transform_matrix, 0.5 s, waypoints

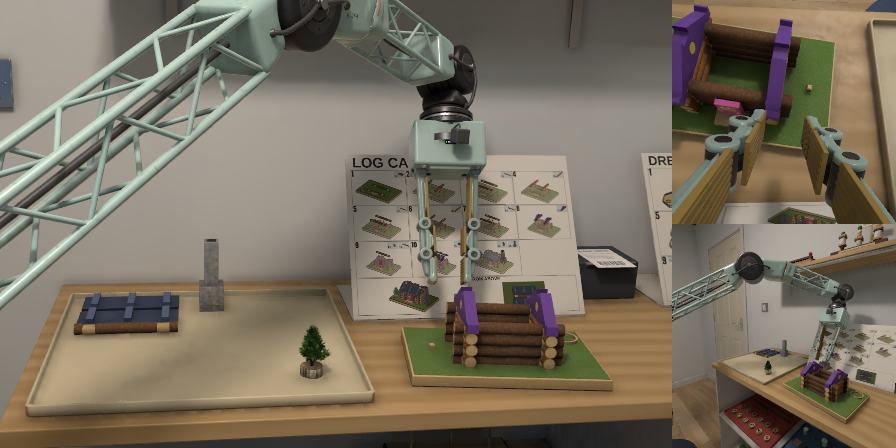R 616 -698 940, -47 6 -88, 14 99 -1, 41. Base. Camera -664 -278 1355, 95 -17 -25, -17 -98 3
matrix: -0.872 0.144 -0.468 0.616 0.129 0.990 0.064 -0.698 0.472 -0.005 -0.882 0.940; gripper: 0.041
base: 0.000 0.000 0.000

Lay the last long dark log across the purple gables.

matrix: -0.941 0.110 -0.320 0.629 0.103 0.994 0.039 -0.551 0.323 0.004 -0.946 0.946; gripper: 0.081
